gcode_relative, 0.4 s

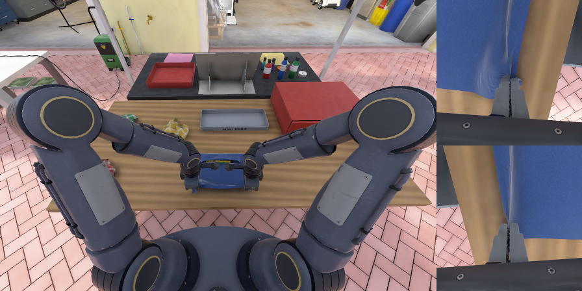R 341 -123 46, 0 0 -100, 100 0 0, 2. L 345 97 47, 0 0 -100, -100 -1 0, 1. Base. Head 0 52. Camera 48 0 693, 62 0 -78, 0 -100 0

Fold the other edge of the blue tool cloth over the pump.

T1 G91 G1 X25.3 Y-0.2 Z34.9 A-0.3 B0.0 C0.2 S0.0
T2 G91 G1 X23.3 Y0.2 Z34.9 A0.0 B0.0 C0.0 S0.0
